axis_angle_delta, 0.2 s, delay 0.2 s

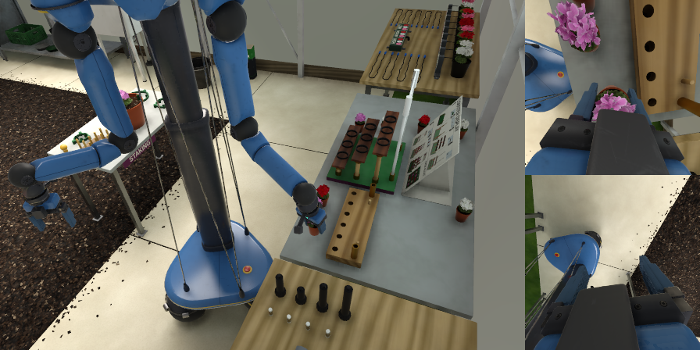R 266 -451 220, 0 0 -100, 0 -100 0, 94. L 301 438 73, -20 22 -96, 75 66 0, 53. Base. Camera 1147 230 1097, -75 3 -66, 11 99 -8

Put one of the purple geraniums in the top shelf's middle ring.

right position: 0.0 0.0 0.0
left position: -4.2 5.1 5.3; rotation: -0.02 0.02 -1.00 8.0; gripper: 4.9
base: 0.0 0.0 0.0
